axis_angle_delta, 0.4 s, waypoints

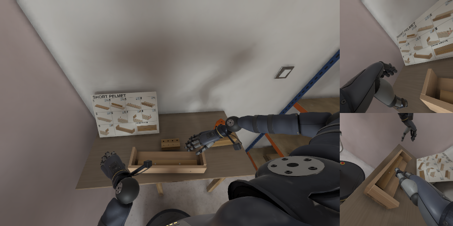R 347 -339 965, -2 2 -100, 35 94 2, 24, tips 59 101 76, 24 135 106, 5 146 109, -17 138 104, -39 117 91. L 437 99 1012, 40 15 -91, -85 -31 -42, 81, tips 15 1 124, 21 -95 126, 4 -95 126, -12 -96 122, -28 -96 107. Base. Camera 123 -33 1603, 63 -28 -72, -41 -91 0

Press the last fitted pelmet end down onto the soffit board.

right position: 0.0 0.0 0.0; gripper: 0.0; thumb: -3.6 -5.5 0.7; index: -0.8 -8.2 2.0; middle: 0.1 -10.2 -3.4; ring: 0.7 -9.8 -3.7; little: 1.6 -7.9 -2.8
left gripper: 8.2; thumb: 0.0 0.0 0.0; index: 0.0 -0.1 0.0; middle: 0.0 0.0 0.0; ring: 0.0 0.0 0.0; little: 0.0 0.0 0.0
base: 0.0 0.0 0.0
